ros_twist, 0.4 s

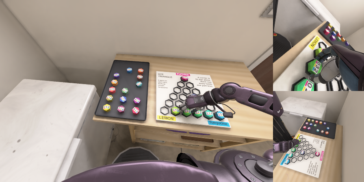R 323 -289 886, 0 0 -100, 19 98 0, 38, tips 12 13 104, 20 65 105, 5 63 105, -9 36 47, -18 35 42. Base. Camera 122 -10 1385, 57 -4 -82, -8 -100 0

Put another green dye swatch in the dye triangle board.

twist: {linear: {x: 0.016, y: 0.105, z: 0.092}, angular: {x: 0.01, y: 0.00, z: 0.04}}
gripper: {position: 0.041}
thumb: {thumb_x: 0.000, thumb_y: 0.000, thumb_z: 0.000}
index: {index_x: 0.000, index_y: 0.000, index_z: 0.000}
middle: {middle_x: 0.000, middle_y: -0.001, middle_z: -0.002}
ring: {ring_x: -0.001, ring_y: -0.001, ring_z: 0.007}
little: {little_x: -0.001, little_y: -0.001, little_z: 0.004}
cmd_vel: {linear: {x: 0.000, y: 0.000}, angular: {z: 0.000}}
